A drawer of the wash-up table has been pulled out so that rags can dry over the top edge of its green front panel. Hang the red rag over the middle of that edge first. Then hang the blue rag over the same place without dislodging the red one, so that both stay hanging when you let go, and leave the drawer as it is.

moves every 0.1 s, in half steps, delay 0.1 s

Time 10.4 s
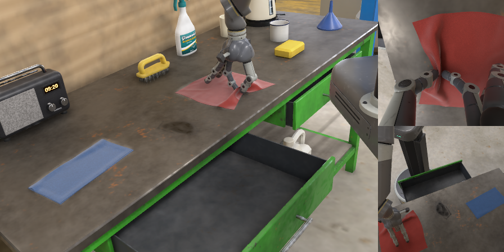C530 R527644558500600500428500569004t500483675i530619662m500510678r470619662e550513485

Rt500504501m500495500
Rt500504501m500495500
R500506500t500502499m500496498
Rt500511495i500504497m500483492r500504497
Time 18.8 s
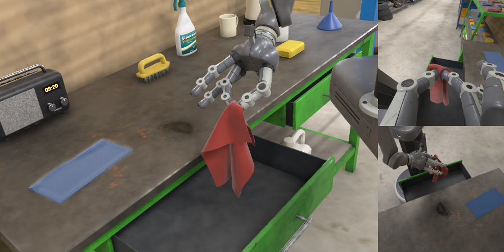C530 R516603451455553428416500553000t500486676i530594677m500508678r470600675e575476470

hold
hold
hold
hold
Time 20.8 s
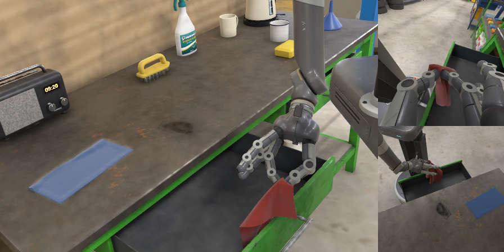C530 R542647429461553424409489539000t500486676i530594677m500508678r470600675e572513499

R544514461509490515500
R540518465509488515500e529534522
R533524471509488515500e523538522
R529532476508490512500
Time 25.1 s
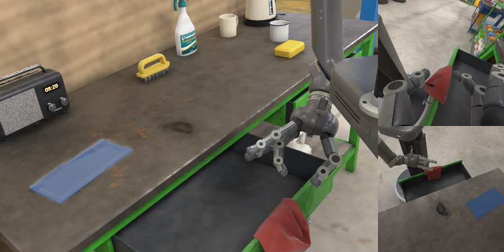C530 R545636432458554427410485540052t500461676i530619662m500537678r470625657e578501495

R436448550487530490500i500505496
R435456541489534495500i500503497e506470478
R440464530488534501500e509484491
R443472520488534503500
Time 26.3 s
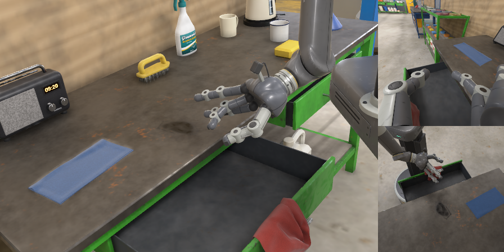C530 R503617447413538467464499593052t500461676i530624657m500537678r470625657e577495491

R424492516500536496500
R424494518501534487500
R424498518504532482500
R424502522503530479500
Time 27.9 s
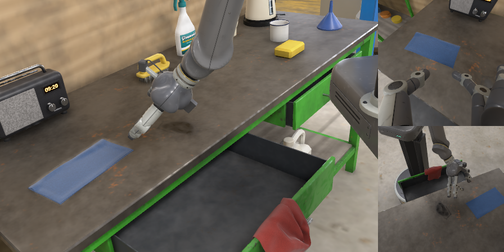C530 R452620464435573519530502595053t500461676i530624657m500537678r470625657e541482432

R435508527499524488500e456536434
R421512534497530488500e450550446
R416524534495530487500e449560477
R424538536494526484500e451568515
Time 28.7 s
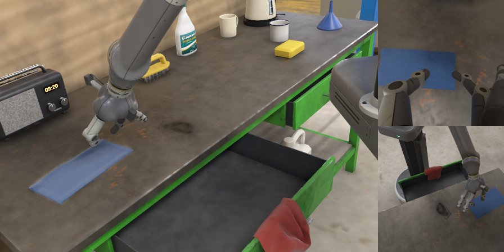C530 R426635477460587528559501581052t500461676i530624657m500537678r470625657e523508436

R489524510494504495500
R497508503
hold
hold
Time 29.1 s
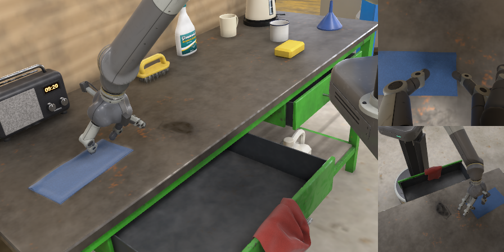C530 R424638478463589527561501580053t500461676i530624657m500537678r470625657e522512441

hold
R501504503
R499508502
R498510499e498508505
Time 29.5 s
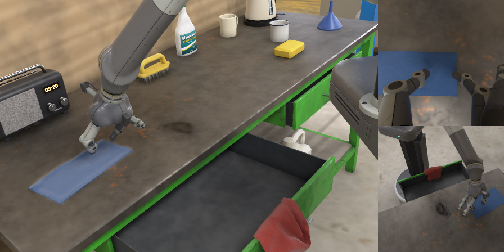C530 R424639479463589526560501580053t500461676i530624657m500537678r470625657e522513441

R499510502e498508508
R501510503e498508508
R499512502e498510508
R498512499e498510508
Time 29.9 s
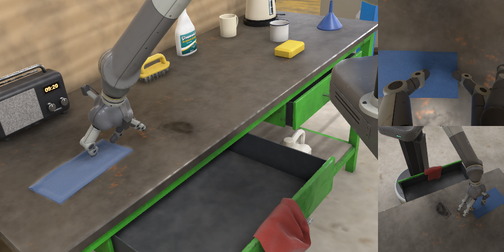C530 R424642479463589527560501580053t500461676i530624657m500537678r470625657e522515443

R500510500e498508508
R500508500e498508508
R500510500e499508506
R502512501e499508506
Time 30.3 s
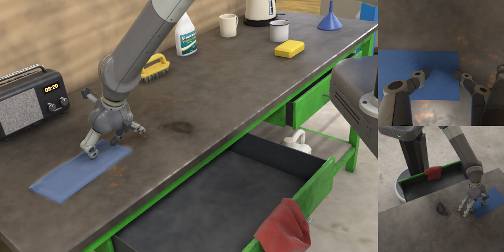C530 R424644479463589527560501580052t500461676i530624657m500536678r470625657e522516445

R503514499e498510508
R500500500e501498498
Re500498496
R500502500500500500500
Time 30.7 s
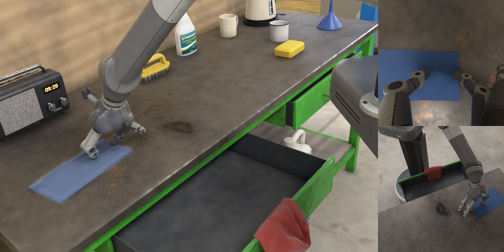C530 R424644479463589527560501580053t500461676i530624657m500537678r470625657e522516445

hold
hold
hold
R501500498t500505500m500496501
R501502498
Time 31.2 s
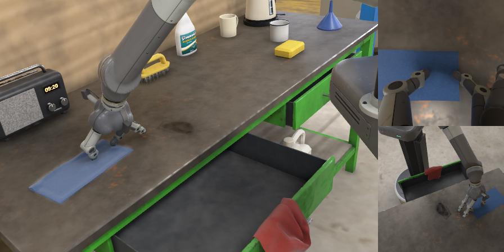C530 R424644479463589527560501580051t500462676i530624657m500536678r470625657e522516444

Rt500505500m500495500
Rt500506500m500494500
R500504500t500506500m500494500
Rt500506500m500495500
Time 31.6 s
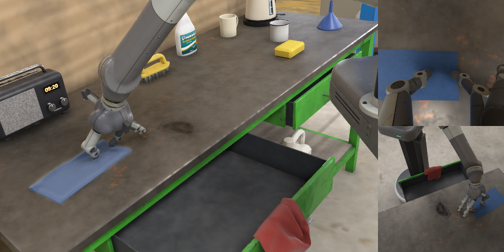C530 R424644479463589527560501580038t500468676i530624657m500530678r470625657e521516444

Rt500506500m500495500
Rt500506500m500495500
Rt500506500m500495500
R502506501t500506500m500495500
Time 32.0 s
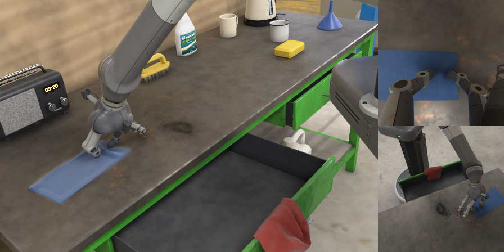C530 R424644479463589527560501580027t500474676i530624657m500524678r470625657e522516444

Rt500506500m500495500
Rt500506499m500495500
Rt500506499m500496500
R502504501t500506499m500496500
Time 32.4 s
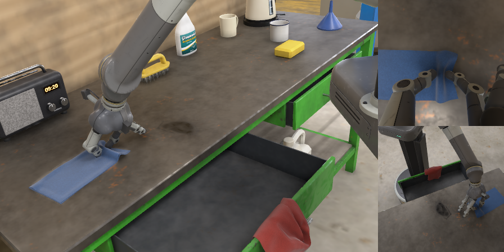C530 R424644479462589527560502580016t500479676i530624657m500518678r470625657e522516444

R502504501t500505500m500496500
Rt500504500m500496500
R502504501t500504500m500496500
Rt500505500m500496500
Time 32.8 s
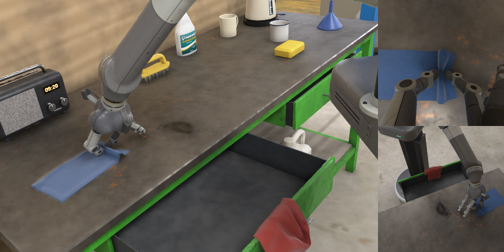C530 R424644479463589527560501580007t500483676i530624657m500514678r470625657e522516444

Rm500496500
R502506501t500505500m500496500
Rt500505500m500496500
Rt500506500m500495500
R503508503t500504500m500499500
R503508503t500510496i500497503m500486494r500498502
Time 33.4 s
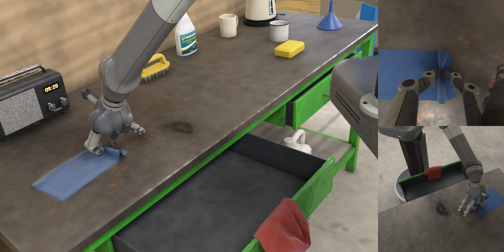C530 R424643478462589527560502580002t500487677i530624657m500512679r470625657e522516444

R503506503t500518491i500493506m500474487r500495505
Rt500524487m500466481r500491508
Rt500523488i500492506r500491507
Ri500492506m500467482r500492506
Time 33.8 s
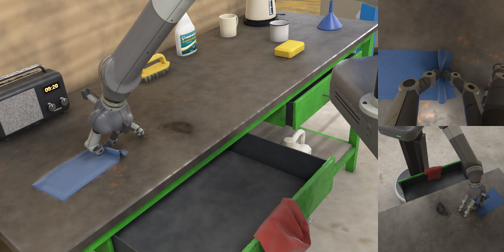C530 R424643478462589527560502580000t500487677i530617663m500511678r470617664e522516444

Ri500492506r500492506
Ri500492505r500492505
Ri500492505r500492505
Ri500492505r500494504
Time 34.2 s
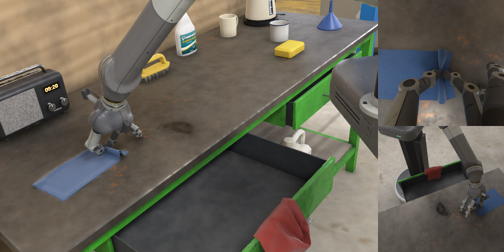C530 R424643479463589527560501580000t500487677i530607670m500511678r470610668e522516444

Ri500492505r500492505
hold
Rr500494504
Rr500494504
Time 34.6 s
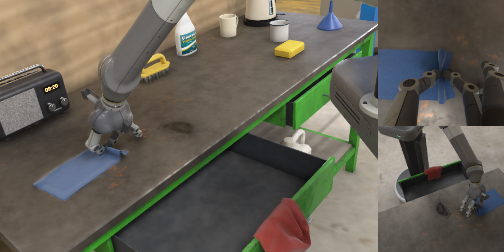C530 R424643479463589527561500580000t500487677i530600675m500511678r470609670e522516444

R500506500
Rr500496502
Rr500497502
R503490499501498503500r500496502
R507470499502496505500r500494503e514466502
R511440496505492509500m500468483r500496502e523444497
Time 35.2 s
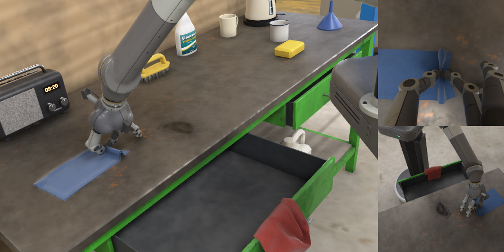C530 R424642479463588528560500580000t500487677i530599675m500511678r470606671e523513444

R517420497507490510500t500517492i500499500m500475488r500494503e530428483
R521412492507488510500t500512495m500483493r500493503e537422473
R527410490508486510500t500513494i500499500m500481492r500494503
R535410490508482510500t500512495i500497501m500482493r500495502
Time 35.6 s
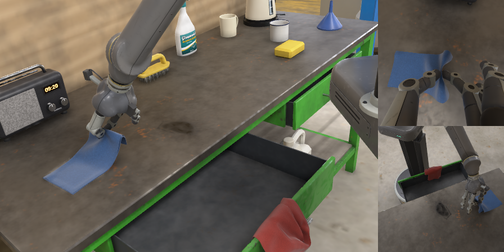C530 R428624477453584529553500585001t500487677i530598675m500511678r470598675e531496437

R545412488508480512500t500515494m500479491
R557418486506476511500t500517492i500497501m500476488
R561422482506472511500t500519491m500473486
R565430483505472513500t500521490m500470484
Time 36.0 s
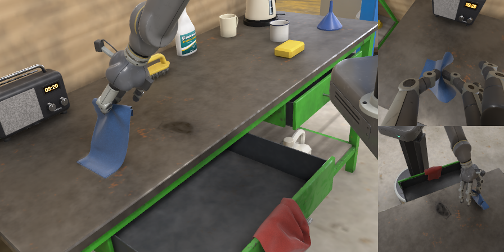C530 R439605474441577524537500593000t500487677i530595676m500511678r470595676e544478428

R568442481503470512500t500523488m500467482e562446484
R568456481503468512500e561454510
R568470485502468510500e554466520
R566482486500466509500e547476528
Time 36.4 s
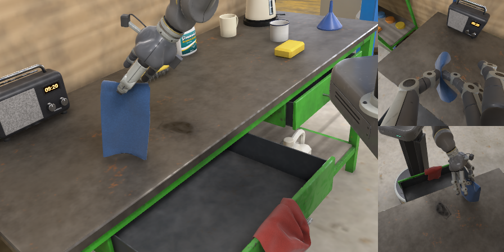C530 R454592470429570511515499599000t500487677i530594676m500511678r470595676e557468427

R563490483498466508500e541482536
R565500483499466506500
R564506485498466505500
R562512484497464507500
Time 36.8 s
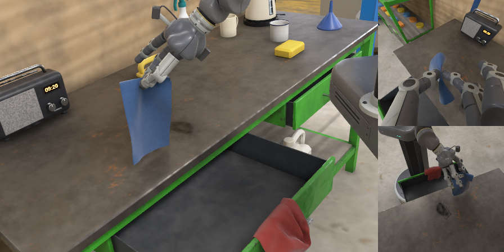C530 R468590465425566493490499599000t500487677i530594676m500511678r470595676e565465433

R562516484498464505500
R561518486498466505500
R561520486498466505500
R561522486496464505500
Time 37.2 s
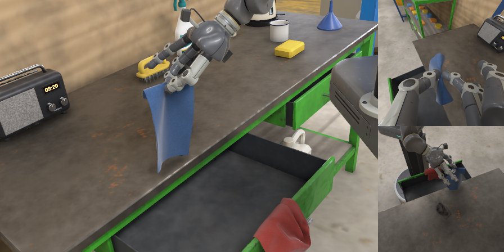C530 R482593461426562473465499594000t500487677i530594676m500511678r470595676e566466441

R561524486496464505500
R559522485497464503500
R560522484497464503500
R560522484496464505500
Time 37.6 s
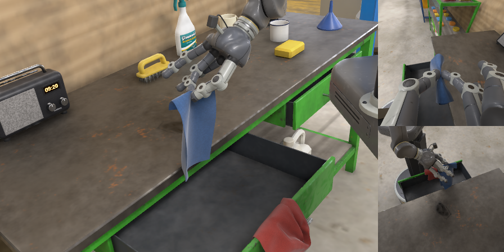C530 R496597457434559453442499581000t500487677i530594676m500511678r470595676e565470450

R559522485494466504500
R557522486495466502500
R554520487497468503500e489526534
R544518489497474503500
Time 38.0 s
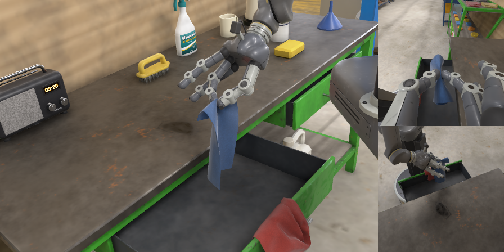C530 R510602452446555436423499564000t500487677i530594676m500511678r470595676e564475459

R532514493497480501500
R519508498498486499500m500468483
Rt500517492i500499500m500476489r500498501
Rt500512495i500498501m500483493
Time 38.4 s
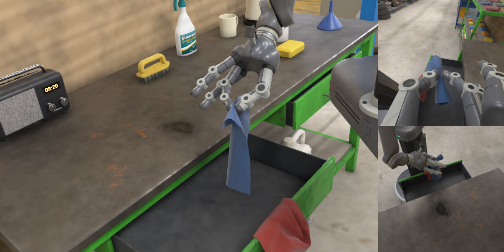C530 R516604451454553429416500554000t500487677i530594676m500511678r470595676e563477462

Ri500499500
Rr500500499
Ri500501500r500501499
hold
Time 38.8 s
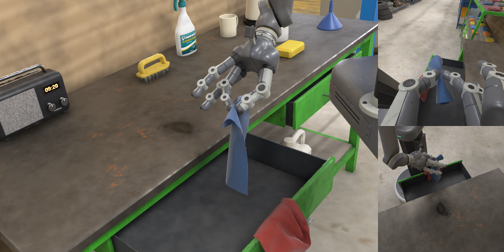C530 R516604451455553429416500554000t500487677i530593677m500511678r470593677e563477462

Ri500501500
hold
hold
hold
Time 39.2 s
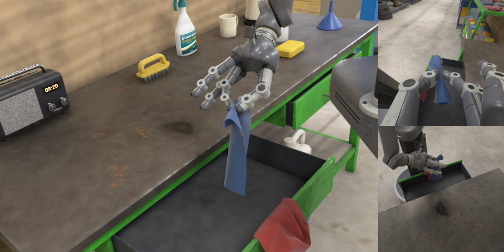C530 R516604451455553429416500554000t500487677i530594677m500511678r470594676e563477462

hold
hold
hold
hold
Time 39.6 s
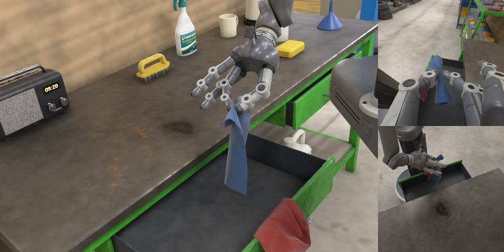C530 R516604451455553429416500554000t500487677i530594677m500511678r470594676e563477462

hold
hold
hold
hold
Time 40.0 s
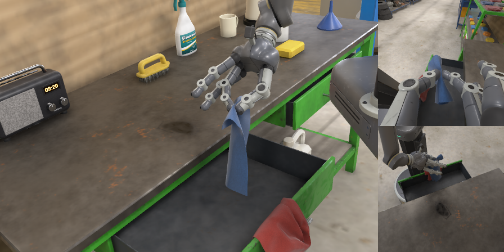C530 R516604451455553429416500554000t500487677i530594677m500511678r470594676e563477462

hold
hold
hold
R503524497499498502500
R507548494497496503500
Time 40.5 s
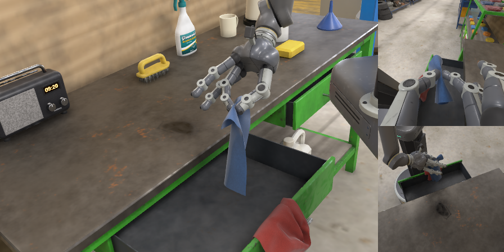C530 R516606450455553428415499553000t500487677i530594677m500511678r470594676e562479463

R510570493494496504500
R512586492494494504500e461576557
R517592488494492504500t500513494m500482492r500501500e463586558
R518590484497494503500t500515493m500478490e470584550
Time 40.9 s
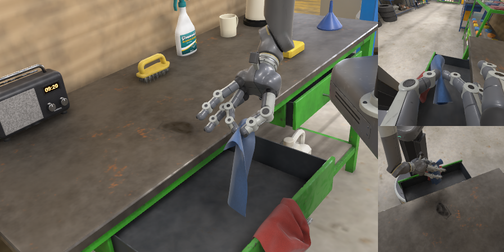C530 R519624448457548423413500548000t500487677i530594677m500511678r470594676e554495476

R529578476498494504500t500517492m500475488e481572542
R539564463500494504500t500519491m500473486e490558533
R547544455500496504500t500521489m500470484e498540523
R553528452502498505500t500523488m500467482e505524518
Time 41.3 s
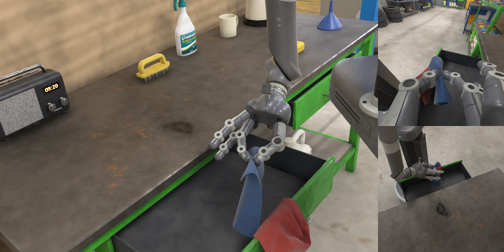C530 R528639439459545421411497545000t500487677i530594677m500511678r470595676e552509484

R555518452504496506500
R555514452506494507500t500518491i500499500m500474487r500499501
R554512454507494510500t500519491m500473487
R551512455506494511500t500521489i500501500m500470484r500499500
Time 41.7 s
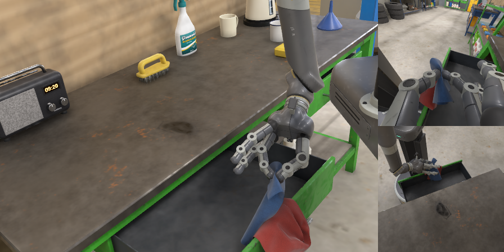C530 R539642430458545421410490542000t500487677i530593677m500511678r470595677e555513489

R549512456508492512500t500523488m500467482
R544516461509490515500e511524520
R540522465509488515500
R536528470509490515500r500501500
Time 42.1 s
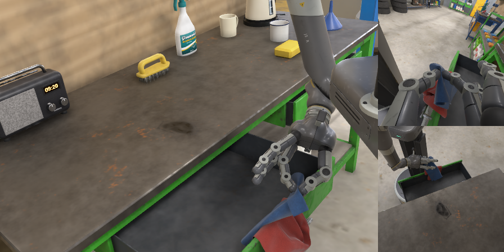C530 R549646421459545421409477534000t500487677i530595677m500511678r470594676e558520494

R532532473509492515500
R528536478508492512500
R522540481508490512500e527550528
R517544486508492512500e543550535
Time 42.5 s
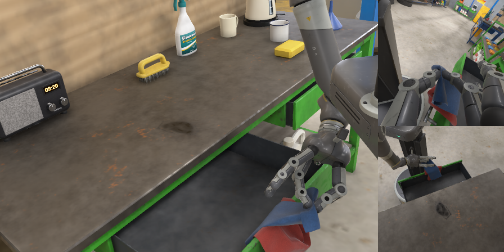C530 R555654416459545421410465527000t500487677i530595677m500511678r470595676e564531501

R513542491506494511500e550550534
R510536493507494510500e549542527
R506520496e529522513
R503504499502498501500
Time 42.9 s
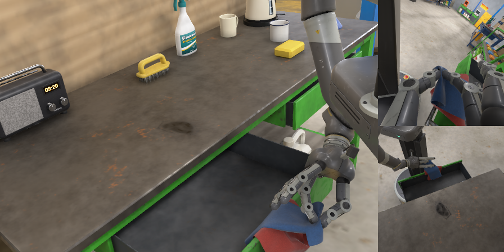C530 R557662414459545421412458522000t500487677i530595677m500511678r470595676e574540507

R500500500t500521490m500470485
Rt500515493i500499500m500478490r500498501
Rt500512495m500483493
Rr500499500
Rt500511495m500484493r500501499
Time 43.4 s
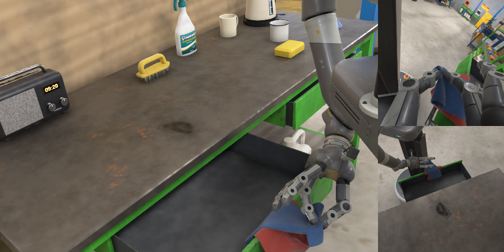C530 R557662414459545421412458521000t500487677i530594677m500511678r470593677e573540507

Rt500502497i500508496m500494496r500509496e511498505
R500498500t500484499i500517491m500514499r500521489
Rt500472499i500522487m500528500r500519489
Rt500473500i500520487m500530501r500518488
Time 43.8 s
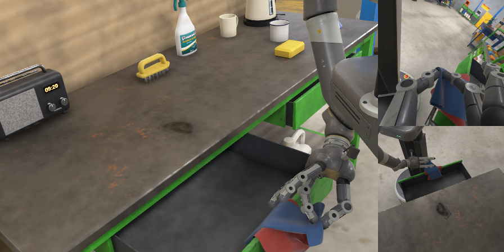C530 R557662414459545421412458521022t500476676i530609669m500522678r470610668e575540507

Rt500481500i500515488m500519501r500513490
Ri500510492m500508500r500510491
Rm500502500
Rr500503497e509498504
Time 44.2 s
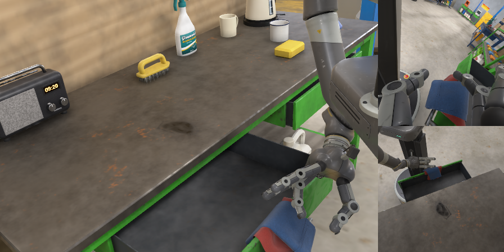C530 R557662414459545421412458521059t500458676i530625657m500540678r470623658e575540507

hold
Re519502506
Re524500509
R502498501e519498506
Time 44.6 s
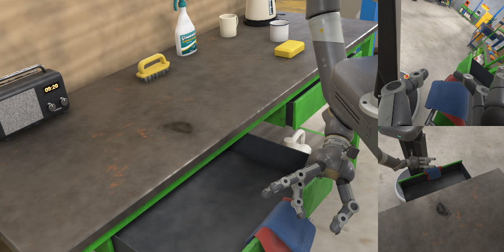C530 R557662414459545421412458521060t500457676i530625657m500540678r470625657e579540509

Re517498506
R500494500e520498505
R499480506498502495500
R500462513495506491500
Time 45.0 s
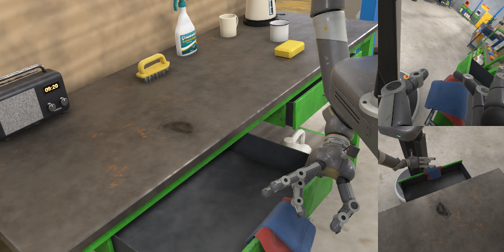C530 R557659415459545421411459522060t500457676i530625657m500540678r470625657e582537509

R497444521495508487500
R493432530492508483500
R483432543490510484500e475410464
R471434555490512484500
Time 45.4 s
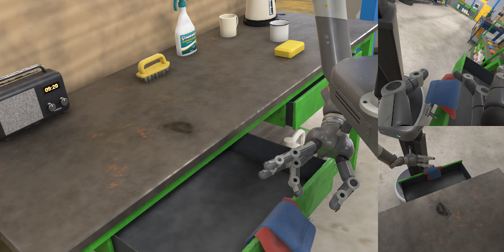C530 R554644423459546422409473532060t500457676i530625657m500540678r470625657e578519504

R467438566490514482500
R467442573490514484500
R471444577489514486500e496442465
R478446582489514486500e501448470
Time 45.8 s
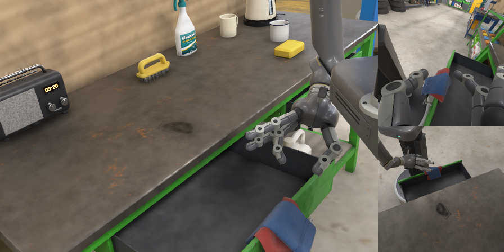C530 R548632438456547423410485542060t500457676i530625657m500540678r470625657e576501494

R484448583491512487500e510456474
R490448579492512490500e516462479
R496450575491512491500e519468482
R499456570493512492500e519476487
